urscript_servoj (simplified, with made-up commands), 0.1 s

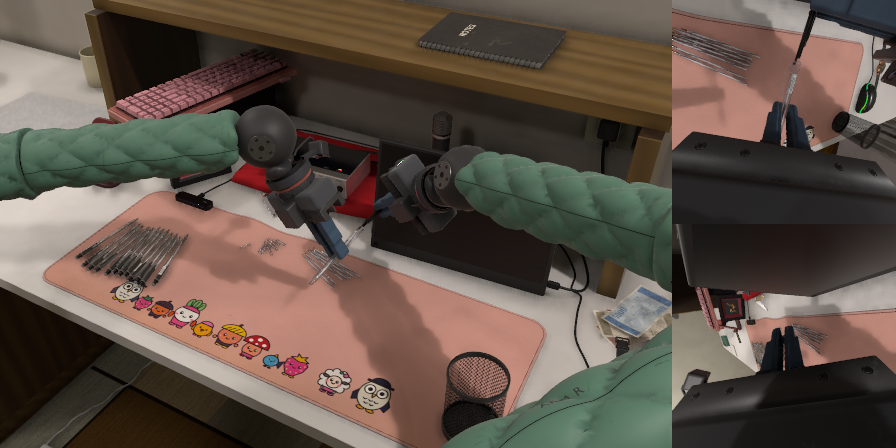R joints -51 120 41 109 126 -23 47, 822 -305 882, 49 59 -64, -20 -64 -74, 5. L joints 88 14 -83 94 96 -68 -131, 730 -245 859, -4 -48 -88, -48 -76 44, 8. Torso joints 457. Camera -85 -421 1525, 79 17 -60, 20 -98 -2
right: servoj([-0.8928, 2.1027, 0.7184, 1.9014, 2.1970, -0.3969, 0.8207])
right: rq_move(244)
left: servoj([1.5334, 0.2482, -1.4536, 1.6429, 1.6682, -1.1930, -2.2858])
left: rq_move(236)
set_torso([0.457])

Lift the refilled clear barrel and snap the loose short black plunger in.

right: servoj([-0.8851, 2.1022, 0.7096, 1.9099, 2.1905, -0.3893, 0.8308])
right: rq_move(255)
left: servoj([1.5332, 0.2476, -1.4531, 1.6431, 1.6691, -1.1928, -2.2890])
left: rq_move(255)
